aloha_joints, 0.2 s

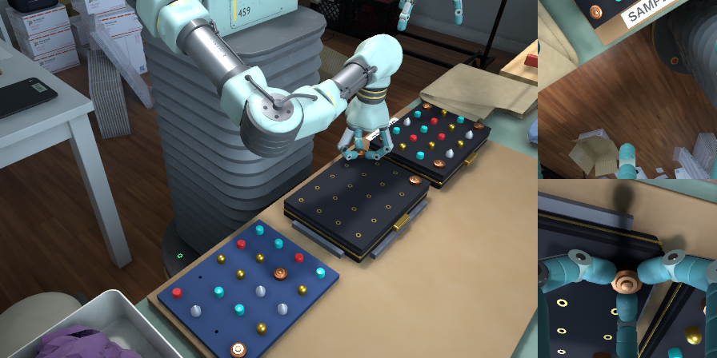R joints 65 9 -83 104 -156 122 155, 395 38 64, 0 0 -100, 26 97 0, 21, tips 0 -19 132, 16 9 132, -16 9 132. L joints 104 65 -80 131 -117 129 -67, 343 296 304, 0 0 -100, 0 -100 0, 142, tips 0 82 147, 71 -41 147, -71 -41 147. Torso joints 338. Base. Camera 796 -679 661, -53 55 -64, 72 70 1
[1.815, 1.133, -1.397, 2.287, -2.036, 2.250, -1.177, 1.00, 0.000, 0.082, 0.147, 0.071, -0.041, 0.147, -0.071, -0.041, 0.147, 1.134, 0.149, -1.440, 1.816, -2.720, 2.138, 2.702, 0.15, 0.000, -0.019, 0.132, 0.016, 0.009, 0.132, -0.016, 0.009, 0.132, 0.338, 0.000, 0.000, 0.000]

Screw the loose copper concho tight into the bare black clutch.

[1.815, 1.133, -1.397, 2.287, -2.037, 2.250, -1.177, 1.00, 0.000, 0.082, 0.147, 0.071, -0.041, 0.147, -0.071, -0.041, 0.147, 1.174, 0.151, -1.487, 1.812, -2.649, 2.069, 2.487, 0.17, 0.000, -0.021, 0.132, 0.017, 0.010, 0.132, -0.018, 0.010, 0.132, 0.338, 0.000, 0.000, 0.000]
